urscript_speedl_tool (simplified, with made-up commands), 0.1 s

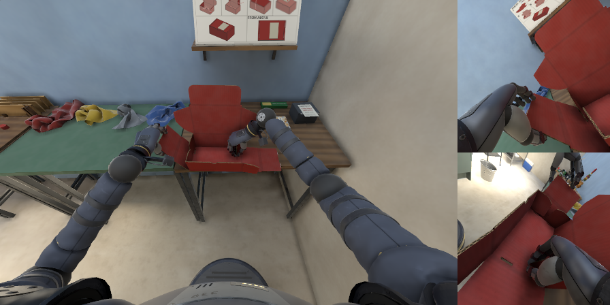R 37 539 466, 0 100 1, -100 0 2, 0, tips 16 38 123, 20 53 124, 5 50 124, -12 49 121, -27 51 109. L -257 425 430, -1 82 58, 3 58 -82, 70, tips 13 -4 124, 21 -88 125, 4 -89 125, -13 -88 122, -27 -88 110. Base. Head 1 49. Camera 1426, 0 75 66, 100 0 0

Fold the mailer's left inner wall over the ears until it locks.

right: speedl(in_tool([0.000, 0.000, 0.000, 0.00, 0.00, 0.00]), a=5)
right: rq_move(255)
right: set_thumb([0.000, 0.000, 0.000])
right: set_index([0.000, 0.000, 0.000])
right: set_middle([0.000, 0.000, 0.000])
right: set_ring([0.000, 0.000, 0.000])
right: set_little([0.000, 0.000, 0.000])
left: speedl(in_tool([0.119, -0.061, -0.045, -0.01, 0.07, -0.20]), a=5)
left: rq_move(82)
left: set_thumb([0.000, 0.000, 0.000])
left: set_index([0.000, 0.000, 0.000])
left: set_middle([0.000, 0.000, 0.000])
left: set_ring([0.000, 0.000, 0.000])
left: set_little([0.000, 0.000, 0.000])
set_base([0.000, 0.000, 0.00])
set_head([0.00, 0.00])
